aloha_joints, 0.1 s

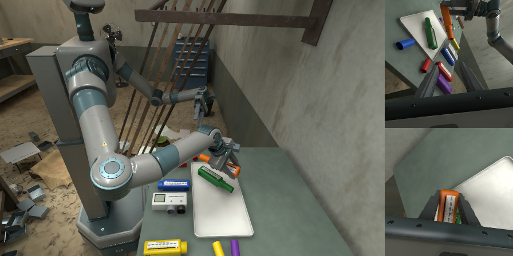R joints 27 69 -33 108 -125 62 86, 629 -492 148, 55 3 -84, -67 -58 -46, 44. L joints 38 3 -26 75 -89 94 -1, 565 -106 177, -38 -86 -33, -42 -16 90, 56. Torso joints 791. Camera 279 -1028 759, 22 81 -54, 97 -24 4
[0.667, 0.061, -0.458, 1.313, -1.561, 1.645, -0.009, 0.43, 0.479, 1.202, -0.583, 1.888, -2.174, 1.082, 1.499, 0.34, 0.791]

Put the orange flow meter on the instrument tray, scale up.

[0.668, 0.061, -0.458, 1.312, -1.561, 1.645, -0.010, 0.43, 0.554, 1.206, -0.625, 1.771, -2.116, 1.267, 1.416, 0.27, 0.791]
